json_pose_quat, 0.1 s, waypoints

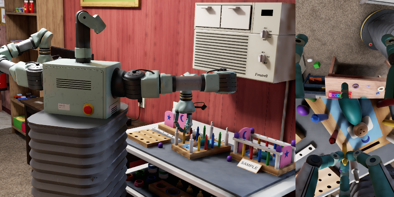R 354 -381 111, 0 0 -100, -97 26 0, 6, tips 0 -10 145, 9 6 146, -10 6 146. L 369 372 288, 0 0 -100, 0 -100 0, 142, tips 0 82 147, 71 -41 147, -71 -41 147. Base. Camera -1393 -652 669, 94 25 -23, 26 -97 2
{"right": {"position": [0.354, -0.381, 0.111], "rotation": [0.001, 0.608, -0.794, 0.000], "gripper": 0.006, "thumb": [0.000, -0.010, 0.145], "index": [0.009, 0.006, 0.146], "middle": [-0.010, 0.006, 0.146]}, "left": {"position": [0.369, 0.372, 0.288], "rotation": [0.000, 1.000, 0.000, -0.001], "gripper": 0.142, "thumb": [0.000, 0.082, 0.147], "index": [0.071, -0.041, 0.147], "middle": [-0.071, -0.041, 0.147]}, "base": [0.000, 0.000, 0.000]}

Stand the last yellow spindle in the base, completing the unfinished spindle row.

{"right": {"position": [0.354, -0.381, 0.097], "rotation": [0.001, 0.603, -0.798, 0.002], "gripper": 0.002, "thumb": [0.000, 0.003, 0.138], "index": [-0.011, -0.006, 0.132], "middle": [0.010, -0.004, 0.133]}}
